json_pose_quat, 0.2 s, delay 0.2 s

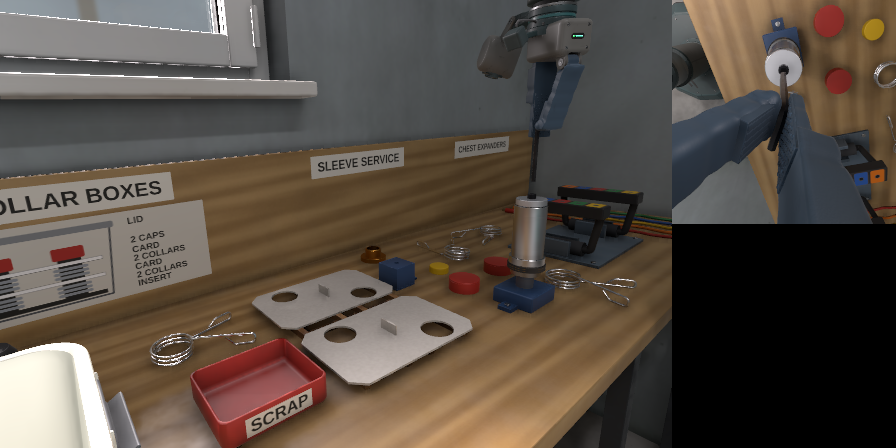R 447 -159 1073, 0 0 -100, 66 -75 0, 5. Camera 360 553 1099, 55 -80 -25, -83 -56 -4
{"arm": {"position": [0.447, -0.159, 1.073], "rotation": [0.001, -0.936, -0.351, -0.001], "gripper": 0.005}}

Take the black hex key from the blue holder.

{"arm": {"position": [0.447, -0.159, 1.050], "rotation": [-0.002, -0.936, -0.353, -0.002], "gripper": 0.000}}
